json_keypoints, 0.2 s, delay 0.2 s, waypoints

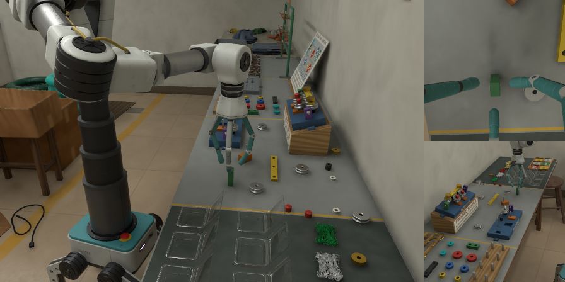R 518 -109 71, 0 0 -100, 94 -35 0, 49, tips 0 -31 200, 27 16 199, -27 15 200. Base. Camera 740 -943 544, -29 86 -42, 95 32 0
{"arm": {"points": [517.5, -109.7, 191.2, 485.6, -97.4, 71.1, 550.3, -121.5, 71.3], "thumb": [0.0, -30.8, 199.8], "index": [26.7, 15.6, 199.4], "middle": [-27.0, 15.4, 199.9]}, "base": [0.0, 0.0, 0.000]}

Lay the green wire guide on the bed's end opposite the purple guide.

{"arm": {"points": [518.1, -110.9, 182.8, 487.8, -99.6, 62.6, 549.7, -122.5, 63.0], "thumb": [0.0, -27.8, 199.8], "index": [24.3, 14.1, 199.4], "middle": [-24.1, 13.9, 199.9]}}
